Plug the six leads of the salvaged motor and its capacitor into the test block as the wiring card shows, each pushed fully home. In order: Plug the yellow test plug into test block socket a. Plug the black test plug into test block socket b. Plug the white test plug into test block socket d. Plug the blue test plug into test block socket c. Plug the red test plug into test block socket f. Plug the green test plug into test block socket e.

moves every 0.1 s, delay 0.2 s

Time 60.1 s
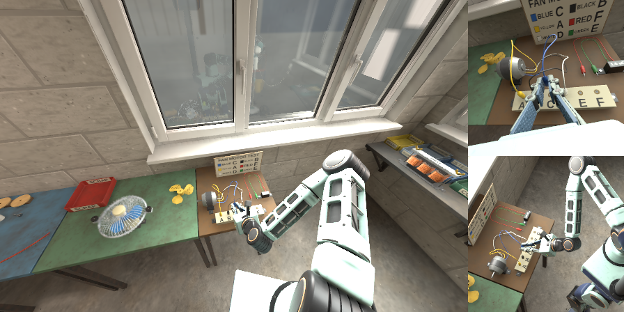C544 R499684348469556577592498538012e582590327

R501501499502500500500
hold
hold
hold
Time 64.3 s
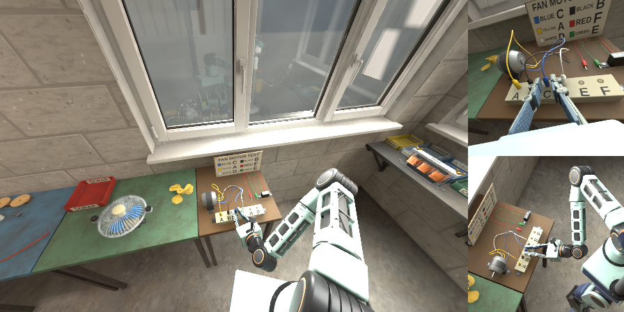C544 R501692345465543583592499540023e582606326

R517484484
R532486491
R542493505
R535496512494501498500
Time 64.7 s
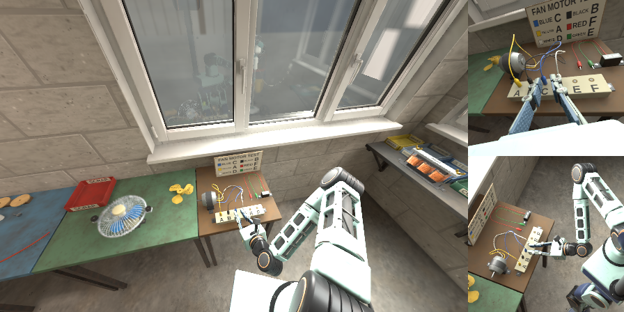C544 R506688341464543583592499540023e585603325

R522496512487501496500
R512496512484502495500
R507496512483502494500
R503497513482502494500
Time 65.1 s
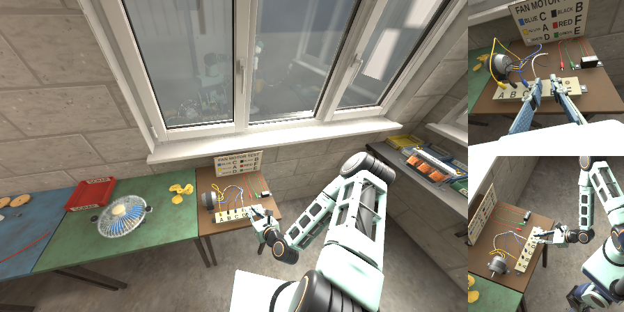C544 R519686346467554577592500539023e591584321

R502497514481502495500
R501497515482502495500
R500498514482502494500e463453496
R499501514481502494500e458461498
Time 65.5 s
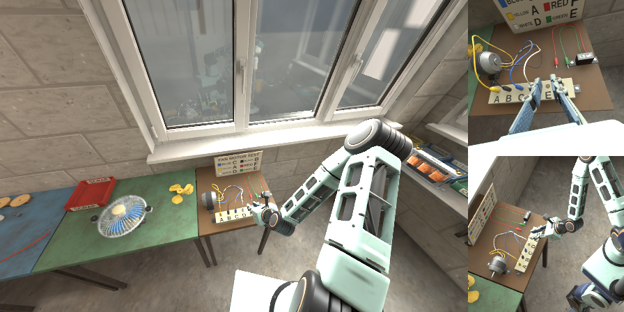C544 R521685351475575561593502536023e581557320

R500502514481502495500e452468499
R501503513482502495500e444475501
R501504513482502495500
R500506512482502495500
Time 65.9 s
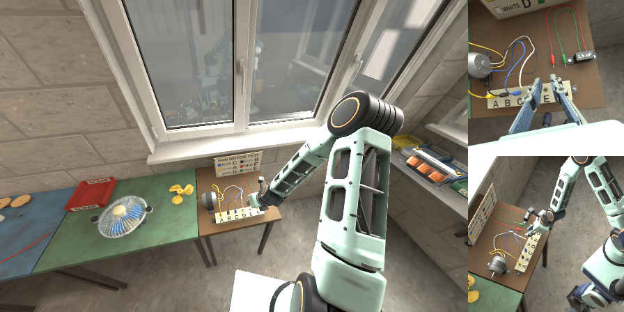C544 R521686358484591538594503533023e563541319

R500506513482501495500
R501507513482501494500
R502508512482502494500
R502509511482502494500
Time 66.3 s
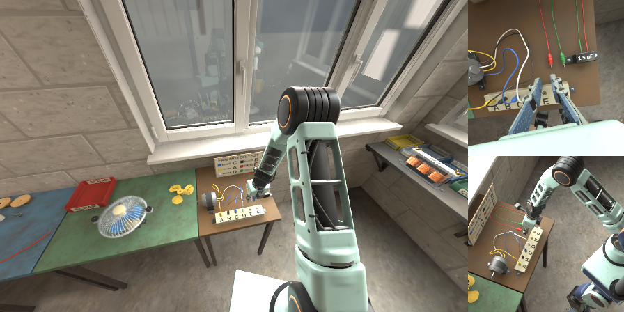C544 R521689364491599513595505530023e534537320

R502509511482501494500
R501508511482501494500
R500508512482502494500
R499507513484502494500
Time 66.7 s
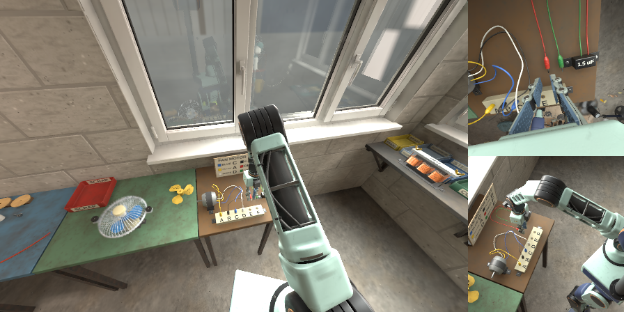C544 R522692369500599486596504526023e514550325

R498506512485501495500
R497505512489501497500
R498505511493501498500
R499502507496500499500
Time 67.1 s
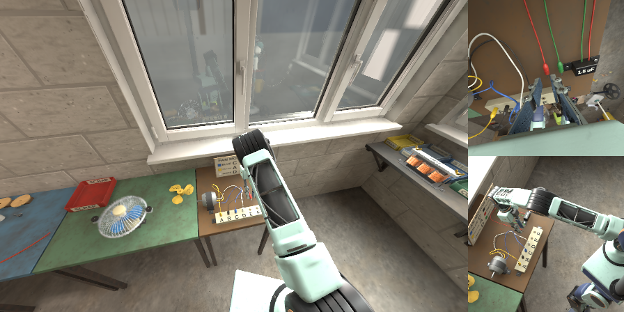C544 R522695374508592462597501523023e511572332

R500501502
hold
R499500500
hold
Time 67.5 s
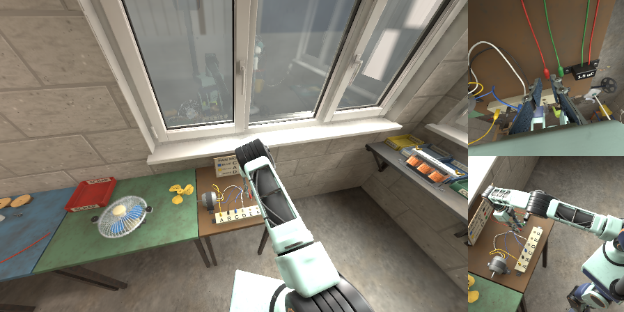C544 R521696377510590457597501523023e513582335

hold
R502502501501500500500
R504505502502499500500
R503507503
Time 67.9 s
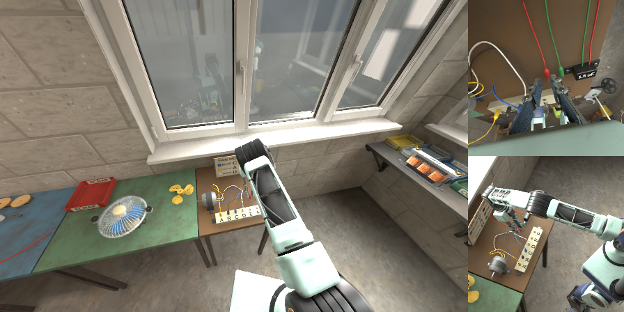C544 R521696377509590458597501523023e513582335

R501508503
R500508503
R499506503
hold
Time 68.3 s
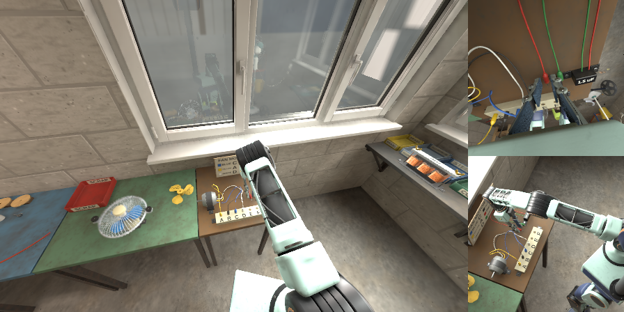C544 R522699378510591459597500524023e513583335

hold
hold
R500500501500500500477
hold
hold
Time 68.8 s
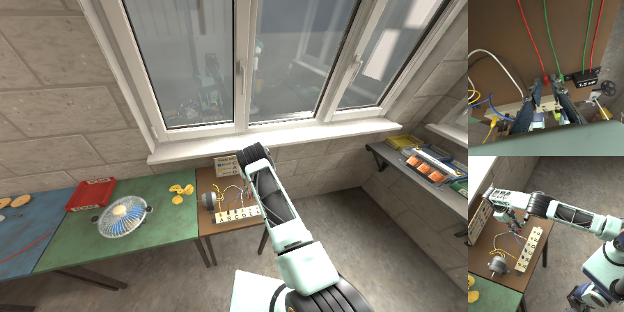C544 R522700379510591459597500524023e514586335

hold
hold
hold
hold
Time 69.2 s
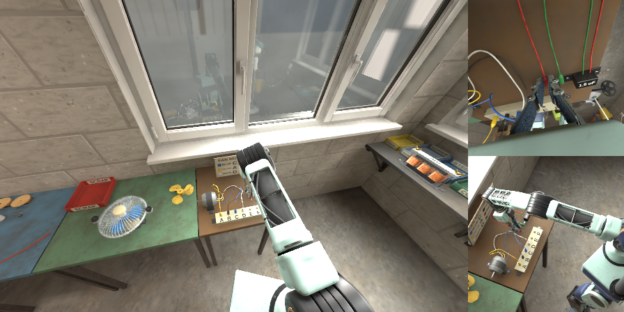C544 R522700379510591459597500524012e514586336

hold
R500490499504500500500
R501481498509500501500
R501477496513500503500
R501479494515500503500
R501480494517500503500
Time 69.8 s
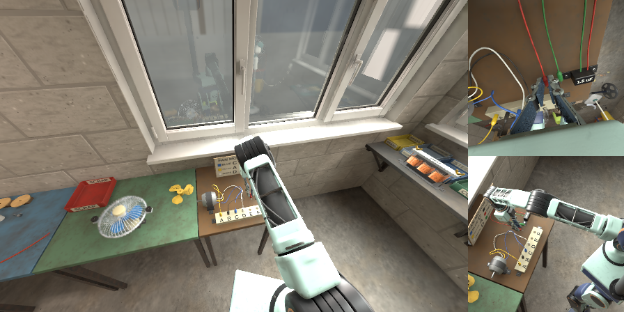C544 R522696379509593466597500524012e512576334

R501483493517500504500
R503486492517500504500
R504488492517500503500
R503489491517500503500
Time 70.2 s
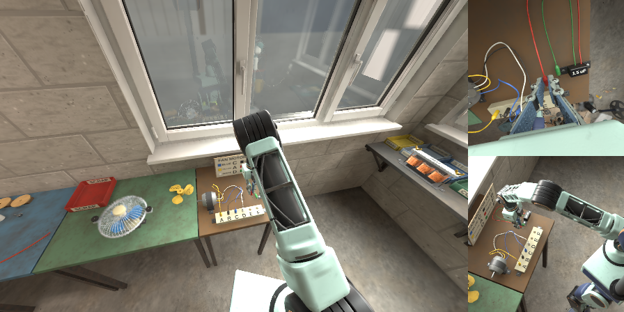C544 R522687376503599490597500524012e512552326

R503491490517500504500
R504494490517500504500
R506496489517500503500
R506497489517500503500
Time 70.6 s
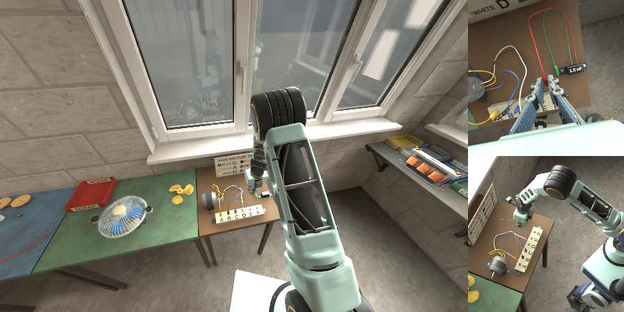C544 R524683372497599516597499524012e522537318

R505497490518500504500
R504498490518500505500
R503500490518499505500
R502502488518499504500
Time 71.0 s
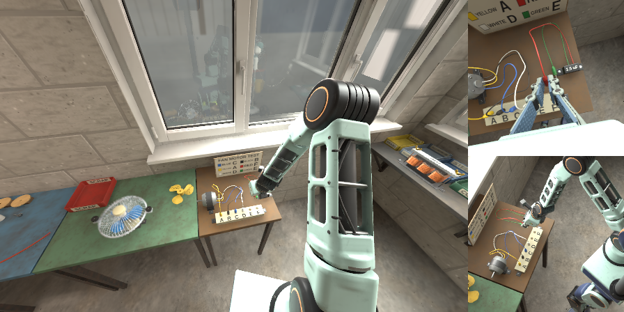C544 R526682367493591541597497523012e550535317

R503504487518500504500
R504505486518500504500e538551510
R504506485518500504500
R504508485518500504500
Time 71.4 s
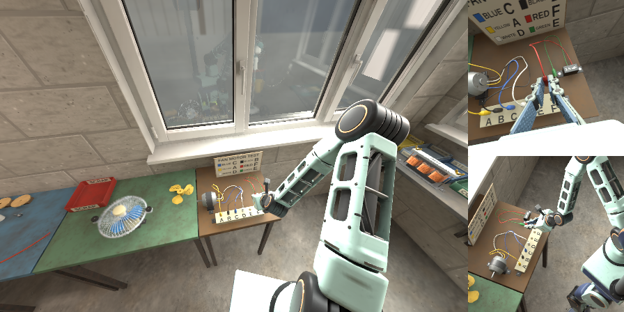C544 R527682362487576564597497523012e571548320

R504508486516500503500
R504508487512500502500
R503507490510500502500
R502504494
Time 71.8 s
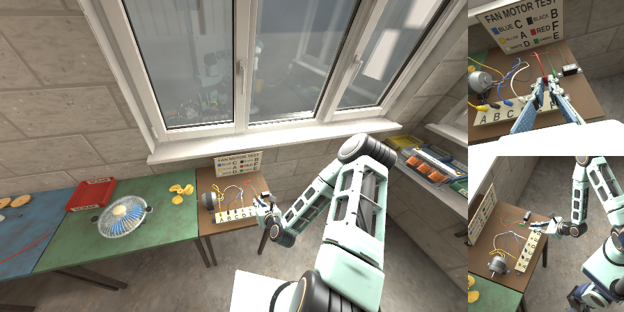C544 R528684355482556581597498523012e584572323

R501502498
hold
hold
R501503500502500500500
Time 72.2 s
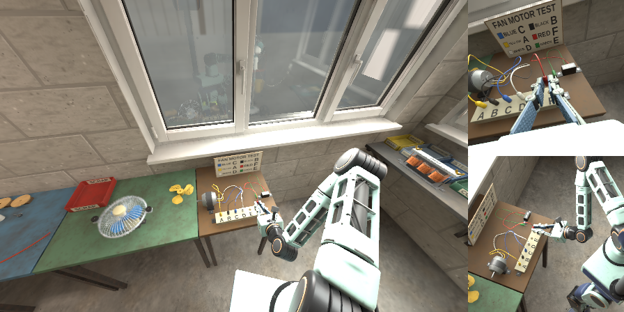C544 R529686352481548586597498522012e587582324

R502506498504500501500
R501507498504500501500
R500507498503500500500
R500507499
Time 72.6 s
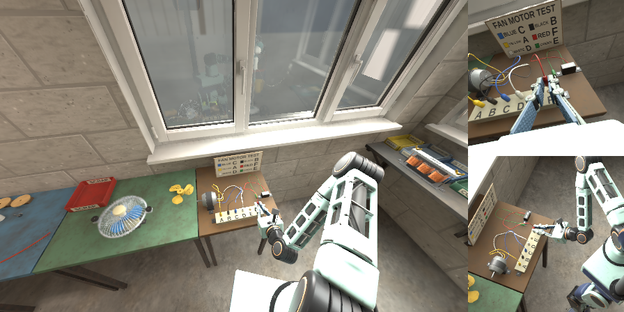C544 R529687352481545587597498522012e587586324

R500505500
R500505500
R500504500
R500505500
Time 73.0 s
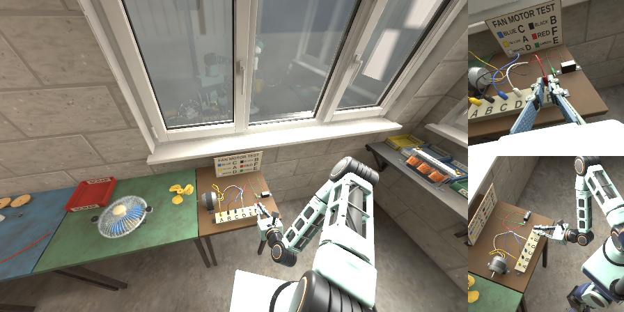C544 R529690352481543588597497522012e587591324

R500507500
R500507500498500500500
hold
hold
